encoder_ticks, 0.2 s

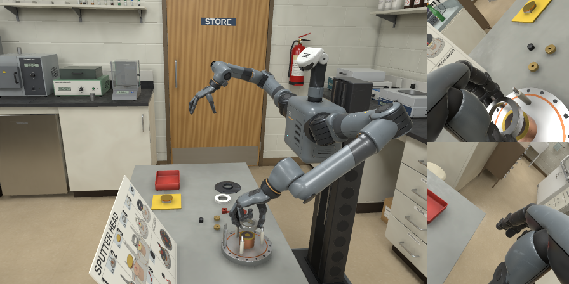R joints 72 101 -50 111 -88 71 -147, 521 -272 290, 0 -1 -100, 100 0 0, 96, tips 17 -13 122, 29 106 123, 6 107 125, -18 107 121. L joints 66 128 -100 111 -38 29 124, 427 468 104, 1 1 -100, -95 31 -1, 51, tips 17 -10 123, 26 -78 125, 6 -77 124, -13 -42 57. Torso joints 558. Base. Camera 637 1342 681, -10 -94 -33, -99 10 2
2870,3195,1475,3306,1042,2856,374,96,17,-13,122,29,106,123,6,107,125,-18,107,121,2804,3503,906,3311,1621,2375,3457,51,17,-10,123,26,-78,125,6,-77,124,-13,-42,57,558,0,0,2048

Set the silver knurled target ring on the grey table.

2869,3195,1474,3306,1042,2855,374,96,17,-13,122,29,106,124,6,107,125,-18,107,121,2826,3503,943,3302,1607,2445,3456,36,18,-26,122,26,-70,124,6,-68,122,-13,-41,57,558,0,0,2048
